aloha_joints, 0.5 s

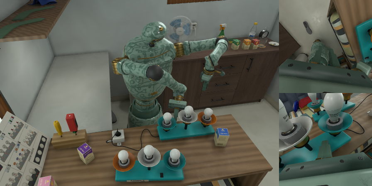R joints 120 -14 -131 98 -149 122 -67, 513 -59 76, 64 -60 -48, -68 -73 0, 0. L joints 127 56 -106 122 -109 104 59, 435 239 162, 0 -1 -100, 47 -88 1, 24. Torso joints 232. Base. Camera 1179 -632 949, -71 35 -61, 46 89 -3
[2.210, 0.986, -1.854, 2.133, -1.901, 1.812, 1.032, 0.22, 2.087, -0.252, -2.289, 1.718, -2.606, 2.130, -1.173, 0.00, 0.232, 0.000, 0.000, 0.000]

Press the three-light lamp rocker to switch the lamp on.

[2.210, 0.986, -1.854, 2.133, -1.901, 1.812, 1.032, 0.22, 2.032, -0.249, -2.330, 1.664, -2.628, 2.088, -1.159, 0.00, 0.232, 0.000, 0.000, 0.000]
